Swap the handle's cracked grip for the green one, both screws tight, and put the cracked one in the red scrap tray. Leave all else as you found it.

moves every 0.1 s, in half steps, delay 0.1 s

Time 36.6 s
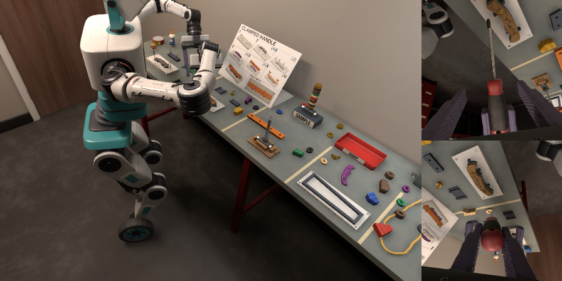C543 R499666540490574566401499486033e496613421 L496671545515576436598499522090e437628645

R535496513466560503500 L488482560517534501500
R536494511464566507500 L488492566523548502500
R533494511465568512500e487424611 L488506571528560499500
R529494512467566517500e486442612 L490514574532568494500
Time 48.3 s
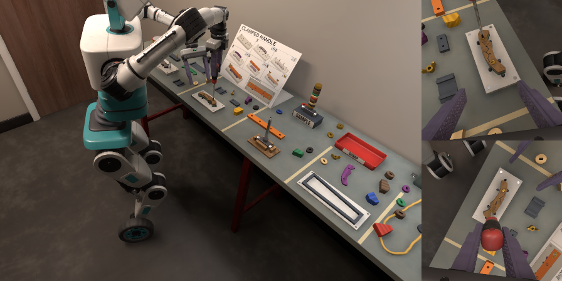C543 R515671548500600500528500596033e491588478 L496703578526582449411500455090e415639651

R500504503500390500500
R500504503501390502500
R500504503501390502500
R498504501500390500500
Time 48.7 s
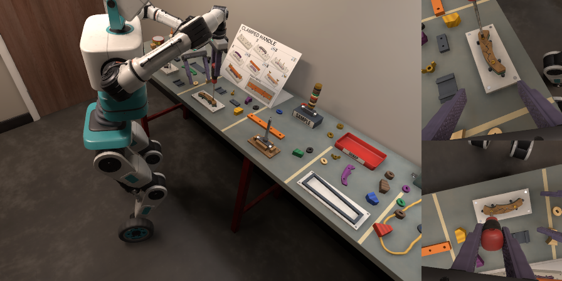C543 R514671548500600500457500590033e494593477 L496703578526582449411500455090e415639651

R498504501500390500500e510518494
R498504501501390502500
R497504500501390502500
R497504500500390500500
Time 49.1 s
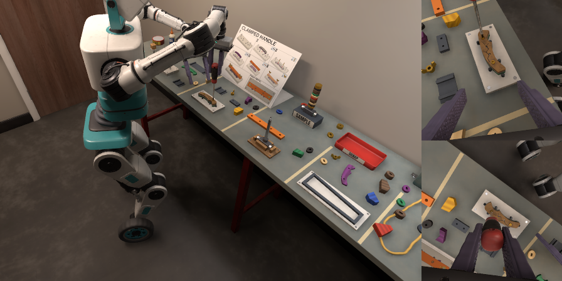C543 R514671549500600500402500519033e498598476 L497703578526582449411500455090e415639651

R497504500500390500500
R499504498500390500500
R499504498501390502500e509518492
R500504497501390502500
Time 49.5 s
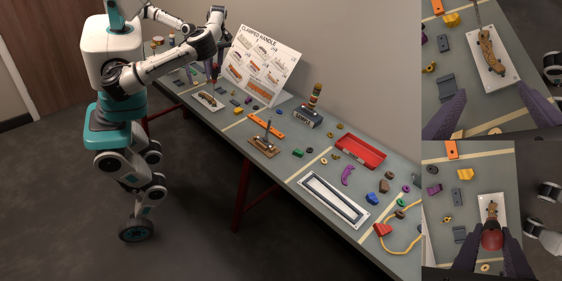C543 R513671548500600500419500441033e500603475 L496703578526582449411500455090e415639651

R499504498500390500500
R499504498500390500500
R500504497500390500500
R500504497501392502500e506514495
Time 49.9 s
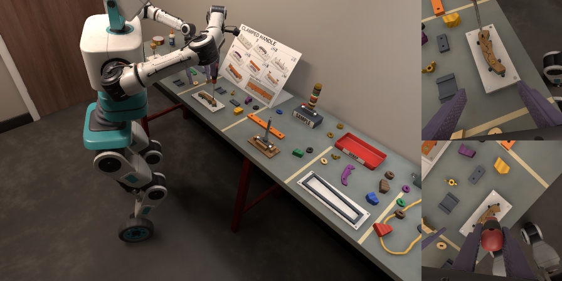C543 R513671548500600499489500401033e501607474 L496703578526582449411500455090e415639651

R500504497501400502500
R502504499500416500500
R500502500
R500500500500498500500
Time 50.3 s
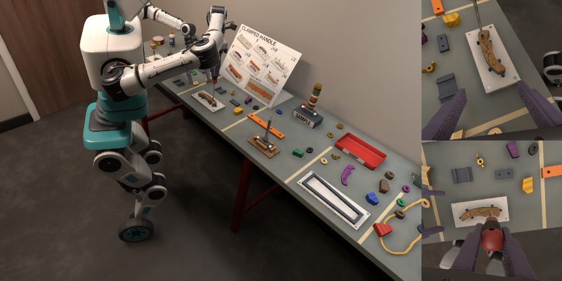C543 R513671547500600500544500410033e502608474 L496703578526582449411500455090e415639651

R500494500500508500500
R500490500500510500500
R498490501500532500500
R498496501500560500500
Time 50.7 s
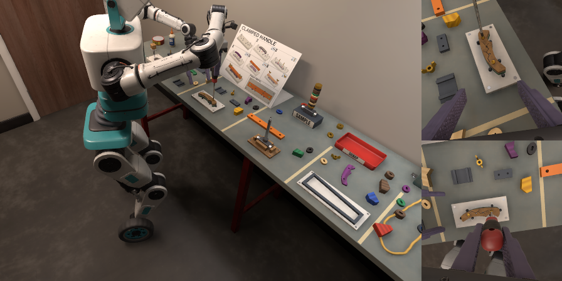C543 R513669547500600500531500405033e502607474 L497703578526582449411500455090e415639651

R500500503500586500500
R500500503500600500500e493482501
R500498503500606500500
R500498503502608499500
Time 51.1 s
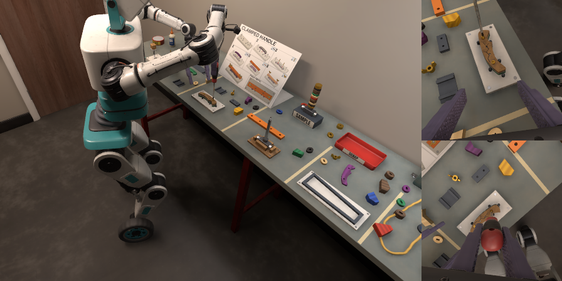C543 R513669548500600499460499408033e500604474 L497703578526582449411500455090e415639651

R501500504502608499500
R503500503500608500500e490480503
R503500503501610502500
R503498500500610500500
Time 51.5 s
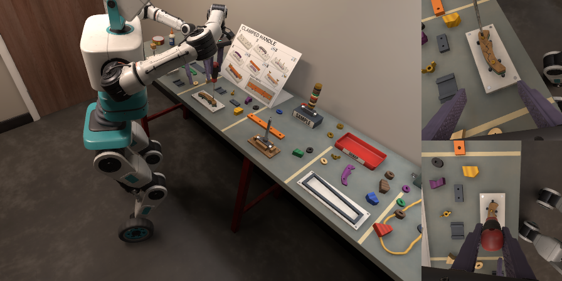C543 R513669549500600500409500458033e499601475 L497703578526582449411500455090e415639651

R503498500500608500500
R503500500500608500500
R503500500500608500500e487476506
R503500500499608498500
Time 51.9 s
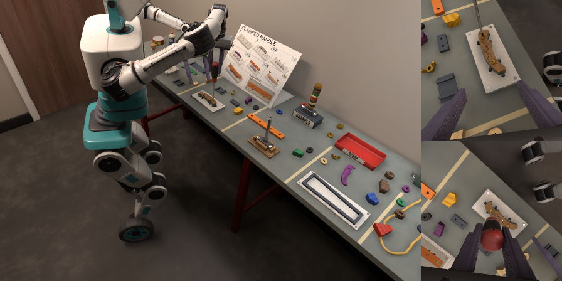C543 R514669549500600500408500539033e497598475 L497703578526582449411500455090e415639651

R502498499499608498500
R503500497500608500500
R502500496500608500500
R500500497500608500500
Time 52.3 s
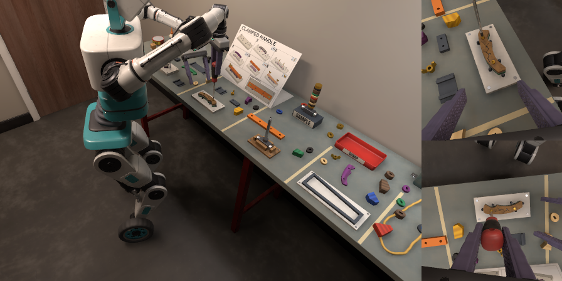C543 R515669548500600500466500594033e494593477 L497703578526582449411500455090e415639651

R500498497500608500500e479472510
R500498497500608500500
R500498497500608500500
R497500497500606500500
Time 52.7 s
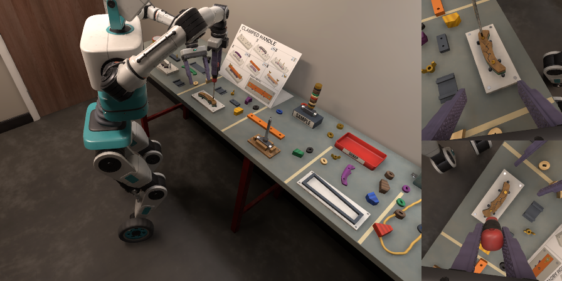C543 R515669548500600500555500583033e489586479 L497703578526582449411500455090e415639651

R497500497498594501500
R499500498498576501500
R500500500500542500500
R500498500500514500500
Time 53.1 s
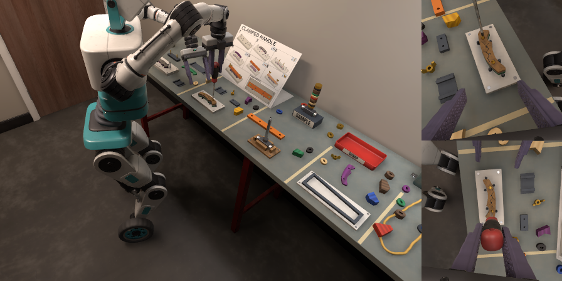C543 R514669547500600500591500542033e486583480 L497703578526582449411500455090e415639651

hold
hold
R500504500
R500508500
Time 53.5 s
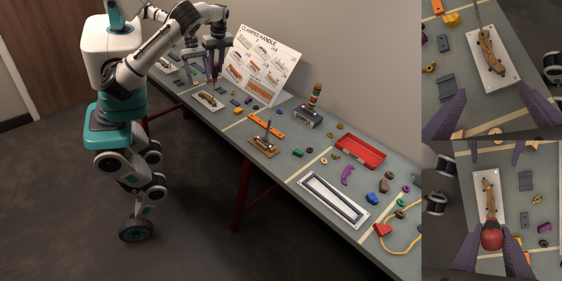C543 R514669547499600500591501541033e486583481 L497703578526582449411500455090e415639651

R500510500
R500508500500494500500
R500504500500464500500
R501504502500430500500
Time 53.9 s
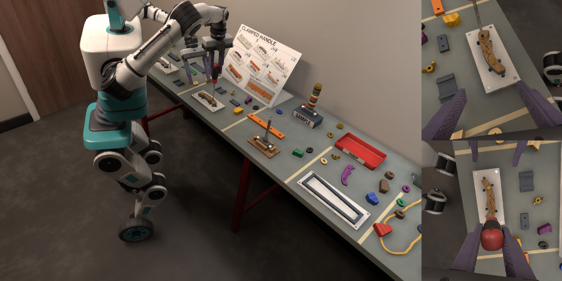C543 R514671547500600500586500551033e487584480 L496703578526582449411500455090e415639651

R501504502501408502500
R501504502501396502500
R500504503500390500500e518522490
R500504503500390500500
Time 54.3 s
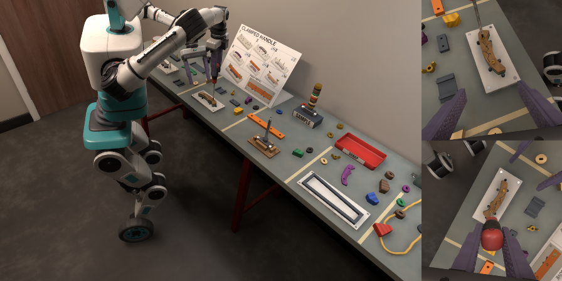C543 R515671548500600500528500596033e491589478 L497703578526582449411500455090e415639651

R500504503501390502500
R500504503501390502500
R498504501501390502500
R498504501501390502500e513520494
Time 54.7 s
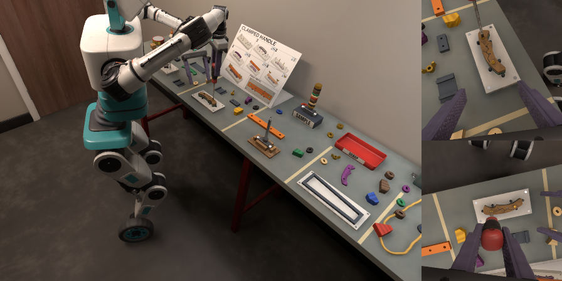C543 R514671548500600500448500585033e495594477 L496703578526582449411500455090e415639651

R498504501501390502500
R496504501500390500500
R497504500500390500500
R497504500501390502500
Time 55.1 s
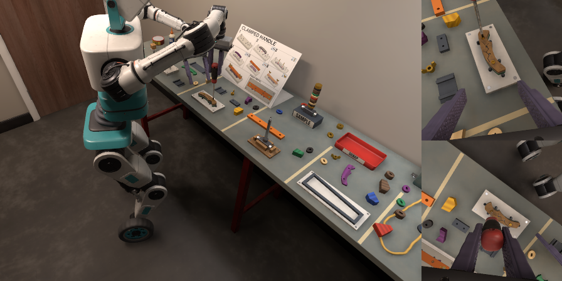C543 R514671549500600499402500519033e497598476 L496703578526582449411500455090e415639651

R499504498501390502500
R497504500501390502500e509516495
R499504498501390502500
R499504498500390500500
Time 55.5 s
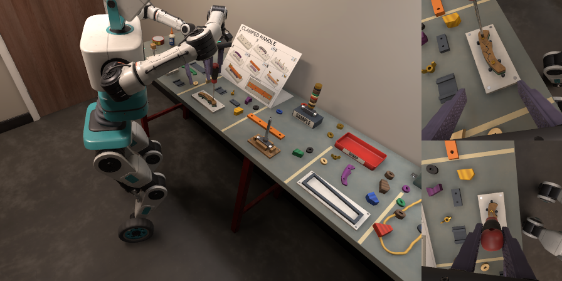C543 R513670548500600500414500449033e499601475 L497703578526582449411500455090e415639651

R497504497500390500500
R500504497501390502500
R500504497501390502500
R500504497501392502500
